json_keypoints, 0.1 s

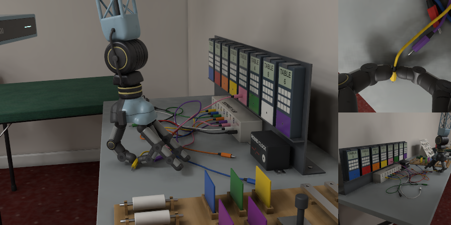R 574 -235 11, 5 -2 -100, 95 -31 5, 5, tips 0 -16 157, 30 122 160, 0 12 159, -30 123 158. Base. Camera 704 -1193 411, -5 96 -27, 100 4 -3
{"arm": {"points": [567.7, -233.7, 130.6, 562.3, -231.6, 10.1, 585.8, -239.3, 11.5], "thumb": [0.0, -15.7, 156.9], "index": [30.3, 121.7, 159.7], "middle": [0.0, 12.4, 159.2], "ring": [-30.3, 123.2, 158.4]}, "base": [0.0, 0.0, 0.000]}

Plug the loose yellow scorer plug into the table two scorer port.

{"arm": {"points": [567.3, -233.4, 135.2, 564.7, -232.5, 14.8, 583.7, -238.7, 16.1], "thumb": [0.0, 1.7, 145.5], "index": [30.3, 112.5, 167.0], "middle": [0.0, -14.5, 139.7], "ring": [-30.3, 113.3, 166.3]}, "base": [-0.1, 0.0, 0.000]}
